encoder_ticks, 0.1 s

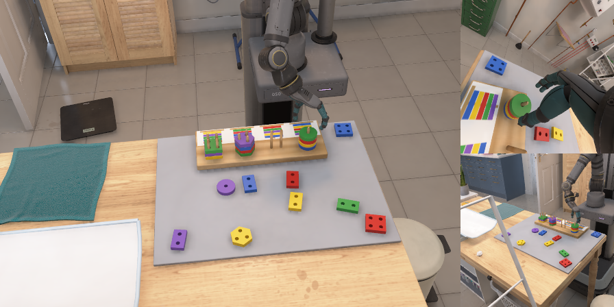R joints -23 7 -40 133 59 48 -119, 381 17 873, 1 -1 -100, 51 86 0, 67, tips 13 0 105, 18 80 105, 3 79 105. Torso joints 493. Base. Camera 1427 -249 1813, -71 3 -70, 9 99 -5
1790,2123,1596,3565,2716,2598,691,67,13,0,105,18,80,105,3,79,105,493,0,0,2048

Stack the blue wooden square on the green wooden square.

1787,2098,1592,3552,2673,2615,741,70,13,-2,105,18,81,105,3,79,105,493,0,0,2048
